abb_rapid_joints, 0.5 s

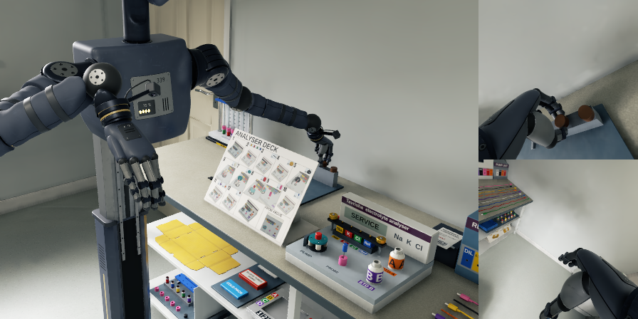R joints 68 61 -46 126 64 -96 53, 487 -256 458, 0 0 -100, 100 0 0, 96, tips 15 -12 123, 21 106 124, 4 106 125, -13 107 122, -28 104 102. L joints -41 47 46 57 31 -47 59, 69 838 91, -1 0 -100, 18 -98 0, 19, tips 15 -28 124, 24 -62 125, 6 -61 125, -10 -40 63, -21 -39 56. Torso joints 918. Base. Camera 1260 -699 894, -69 62 -39, 66 75 3
T_ROB_R: MoveAbsJ [67.7,61.2,-45.7,125.9,63.6,-95.5,52.9], vmax, fine, tool0;
T_ROB_R: g_MoveTo 96.0;
T_ROB_R: Set_thumb [15.0,-12.1,123.0];
T_ROB_R: Set_index [21.1,105.7,124.2];
T_ROB_R: Set_middle [4.0,106.3,125.3];
T_ROB_R: Set_ring [-12.5,106.7,121.6];
T_ROB_R: Set_little [-28.1,104.4,102.2];
T_ROB_L: MoveAbsJ [-40.6,46.7,46.2,57.3,30.8,-46.8,59.1], vmax, fine, tool0;
T_ROB_L: g_MoveTo 18.7;
T_ROB_L: Set_thumb [14.8,-27.5,124.0];
T_ROB_L: Set_index [23.7,-61.8,125.0];
T_ROB_L: Set_middle [6.3,-60.6,124.9];
T_ROB_L: Set_ring [-9.8,-40.1,62.8];
T_ROB_L: Set_little [-21.0,-39.4,56.5];
Set_torso [917.7];
Set_base [0.0,0.0,0.0];

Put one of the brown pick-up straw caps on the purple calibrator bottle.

T_ROB_R: MoveAbsJ [67.7,61.2,-45.7,125.8,63.6,-95.5,52.8], vmax, fine, tool0;
T_ROB_R: Set_thumb [14.9,-12.0,123.1];
T_ROB_L: MoveAbsJ [-49.2,45.6,61.4,72.4,32.9,-60.9,55.4], vmax, fine, tool0;
T_ROB_L: g_MoveTo 4.2;
T_ROB_L: Set_thumb [17.4,-44.3,119.2];
T_ROB_L: Set_index [22.0,-53.1,122.4];
T_ROB_L: Set_middle [5.5,-52.6,122.3];
T_ROB_L: Set_ring [-9.6,-41.0,57.4];
T_ROB_L: Set_little [-20.7,-39.5,52.5];
